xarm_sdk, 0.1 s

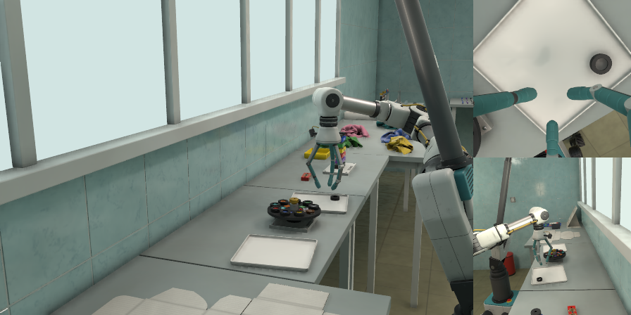R 522 -292 901, 0 1 -100, -83 -56 0, 43, tips 0 -28 199, 24 14 200, -24 14 200. Base. Camera -80 1295 1361, 51 -84 -21, -86 -51 -2
arm.set_servo_cartesian([521.8, -291.6, 900.6, -179.8, 0.4, -56.2])
arm.set_gripper_position(208)
arm.move_thumb(0.0, -28.0, 199.5)
arm.move_index(24.0, 13.8, 199.7)
arm.move_middle(-24.0, 14.1, 199.8)
base.move(0.0, 0.0, 0.0)

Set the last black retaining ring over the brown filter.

arm.set_servo_cartesian([524.4, -349.8, 878.4, -179.7, 0.2, -68.2])
arm.set_gripper_position(207)
arm.move_thumb(0.0, -27.7, 199.4)
arm.move_index(23.8, 13.5, 199.3)
arm.move_middle(-23.6, 13.3, 199.6)
